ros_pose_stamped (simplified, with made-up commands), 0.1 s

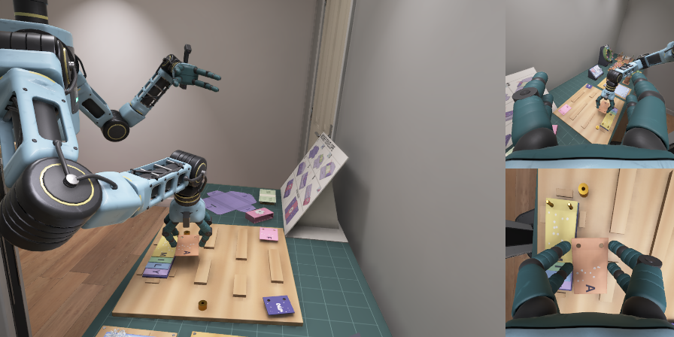R 354 -187 71, 11 31 -94, 94 -33 0, 51, tips 19 -34 131, 19 33 131, -19 35 131, -19 -34 131. L 452 76 453, 9 -98 -16, -99 -11 8, 112, tips 19 66 131, 19 -66 131, -19 -66 131, -19 66 131. Base. Camera 152 -887 481, 45 84 -29, 89 -45 7
right_pose: {position: {x: 0.3545, y: -0.1875, z: 0.0710}, orientation: {x: -0.804, y: -0.570, z: -0.139, w: 0.097}}
right_gripper: {position: 0.0507}
right_thumb: {thumb_x: 0.0186, thumb_y: -0.0335, thumb_z: 0.1308}
right_index: {index_x: 0.0186, index_y: 0.0334, index_z: 0.1311}
right_middle: {middle_x: -0.0186, middle_y: 0.0352, middle_z: 0.1314}
right_ring: {ring_x: -0.0186, ring_y: -0.0340, ring_z: 0.1313}
left_pose: {position: {x: 0.4518, y: 0.0756, z: 0.4529}, orientation: {x: 0.584, y: -0.490, z: 0.461, w: 0.454}}
left_gripper: {position: 0.1117}
left_thumb: {thumb_x: 0.0186, thumb_y: 0.0661, thumb_z: 0.1310}
left_index: {index_x: 0.0186, index_y: -0.0662, index_z: 0.1310}
left_middle: {middle_x: -0.0186, middle_y: -0.0662, middle_z: 0.1310}
left_ring: {ring_x: -0.0186, ring_y: 0.0662, ring_z: 0.1310}
base: {forward: 0.0000, left: 0.0000, turn_left: 0.000}

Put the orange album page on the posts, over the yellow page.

right_pose: {position: {x: 0.3281, y: -0.1417, z: 0.0668}, orientation: {x: -0.830, y: -0.531, z: -0.146, w: 0.093}}
right_gripper: {position: 0.0512}
right_thumb: {thumb_x: 0.0186, thumb_y: -0.0337, thumb_z: 0.1308}
right_index: {index_x: 0.0186, index_y: 0.0339, index_z: 0.1308}
right_middle: {middle_x: -0.0186, middle_y: 0.0307, middle_z: 0.1312}
right_ring: {ring_x: -0.0186, ring_y: -0.0306, ring_z: 0.1311}
left_pose: {position: {x: 0.4518, y: 0.0757, z: 0.4529}, orientation: {x: 0.584, y: -0.490, z: 0.462, w: 0.454}}
base: {forward: -0.0001, left: 0.0001, turn_left: 0.000}
